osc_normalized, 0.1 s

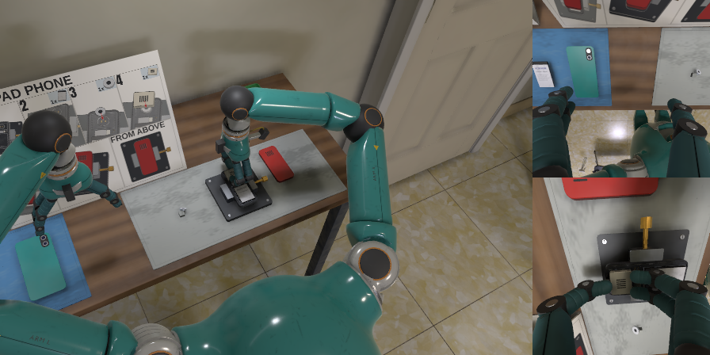R 479 -83 37, -4 0 -100, -100 -6 4, 21, tips 0 -20 130, 12 19 131, -12 19 131. L 417 277 158, 0 0 -100, 0 -100 0, 126, tips 0 75 145, 12 -74 147, -12 -74 147. Base. Camera -165 240 1001, 50 -33 -80, -42 -90 10

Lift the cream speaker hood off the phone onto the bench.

[0.000, 0.000, 0.010, 0.000, 0.000, 0.000, 0.89, 0.000, 0.000, 0.000, 0.000, 0.000, 0.000, 0.000, 0.000, 0.000, 0.000, 0.000, 0.000, 0.000, 0.000, 0.000, -1.00, 0.000, 0.000, 0.000, 0.000, 0.000, 0.000, 0.000, 0.000, 0.000, 0.000, 0.000, 0.000]
